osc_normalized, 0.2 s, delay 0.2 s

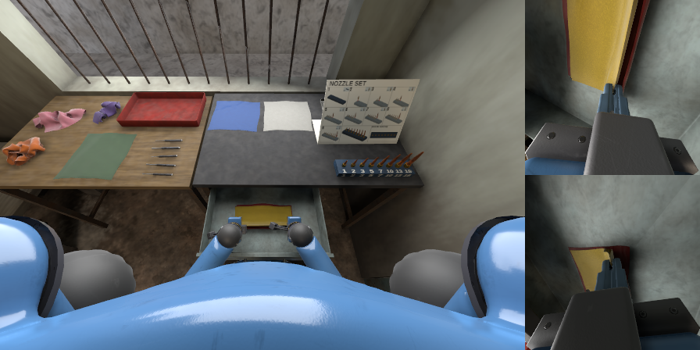R 327 -127 749, 41 0 -91, -91 0 -41, 3. L 326 111 749, 41 1 -91, -91 0 -41, 2. Base. Head 0 58. Camera 99 0 1547, 53 0 -85, 0 -100 0

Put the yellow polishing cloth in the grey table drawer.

[0.000, 0.000, 0.000, 0.000, 0.000, 0.000, 0.45, 0.000, 0.000, 0.000, 0.000, 0.000, 0.000, 0.44, 0.000, 0.000, 0.000, 0.000, 0.000]
